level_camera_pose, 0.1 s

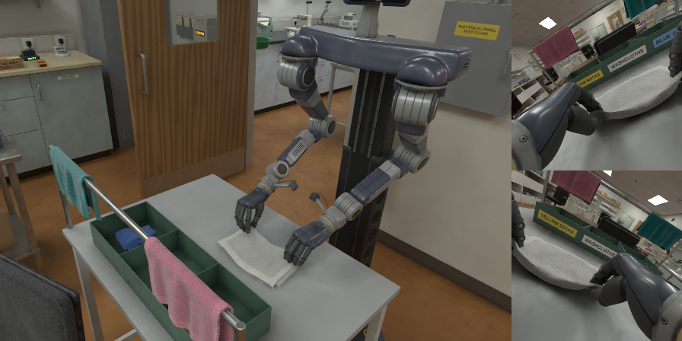R 4 761 1034, -16 89 -43, -66 -42 -62, 2, tips 16 36 124, 21 53 126, 4 54 125, -12 52 121, -27 49 108. L 132 761 899, -45 88 -13, 66 43 62, 2, tips 15 -38 123, 21 -55 126, 4 -55 125, -12 -47 121, -27 -50 109. Base. Camera 794, 2 46 89, 100 -4 0
R501690509484589457434458438002t500500500i500500500m500500500r500500500l500500500 L533690475455588487566543562002t500500500i500500500m500500500r500500500l500500500 B500500500

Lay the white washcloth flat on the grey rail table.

R501690509484589457434458438000t501506497i500499498m500503499r500507500l498508502 L533690475455588487566543562000t500496498i500502498m500497499r500492500l498493500
